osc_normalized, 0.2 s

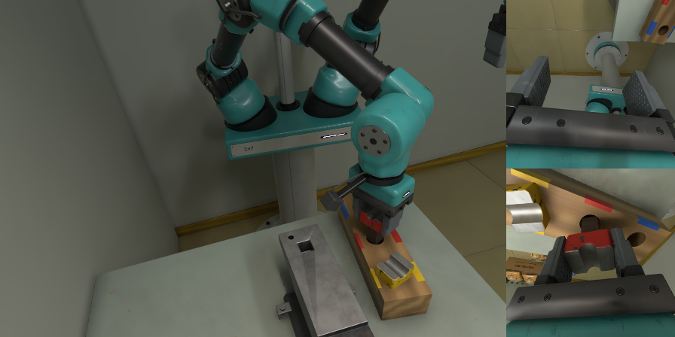R 674 68 943, 0 0 -100, -83 -55 0, 50. L 594 318 1180, 0 0 -100, 0 -100 0, 94. Camera 1102 -119 1420, -80 -4 -60, 6 99 -14

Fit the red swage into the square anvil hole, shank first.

[0.008, -0.016, 0.247, 0.000, 0.000, -0.087, 0.15, 0.000, 0.000, 0.000, 0.000, 0.000, 0.000, -1.00]
